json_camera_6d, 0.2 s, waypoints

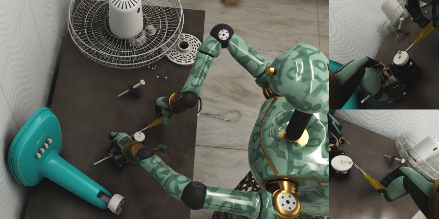R -8 29 1793, -6 66 75, -58 -64 51, 9, tips 13 29 104, 17 50 106, 5 50 105. L -133 124 1737, -17 40 90, 60 77 -23, 70, tips 0 0 103, 17 -85 105, 2 -81 105. Camera 1615, 3 -50 -86
{"right": {"position": [-0.008, 0.029, 1.793], "rotation": [-0.816, 0.403, -0.415, -0.575, -0.638, 0.512], "gripper": 0.009, "thumb": [0.013, 0.029, 0.104], "index": [0.017, 0.050, 0.106], "middle": [0.005, 0.050, 0.105]}, "left": {"position": [-0.133, 0.124, 1.737], "rotation": [0.781, -0.501, 0.372, 0.600, 0.766, -0.230], "gripper": 0.070, "thumb": [0.000, 0.000, 0.103], "index": [0.017, -0.085, 0.105], "middle": [0.002, -0.081, 0.105]}}

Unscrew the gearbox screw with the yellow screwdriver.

{"right": {"position": [-0.011, 0.031, 1.791], "rotation": [-0.813, 0.401, -0.423, -0.579, -0.636, 0.510], "gripper": 0.001, "thumb": [0.022, 0.064, 0.082], "index": [0.016, 0.020, 0.088], "middle": [0.004, 0.037, 0.098]}, "left": {"position": [-0.127, 0.124, 1.743], "rotation": [0.792, -0.492, 0.362, 0.589, 0.772, -0.238], "gripper": 0.056, "thumb": [0.015, -0.047, 0.094], "index": [0.017, -0.054, 0.107], "middle": [0.003, -0.064, 0.104]}}
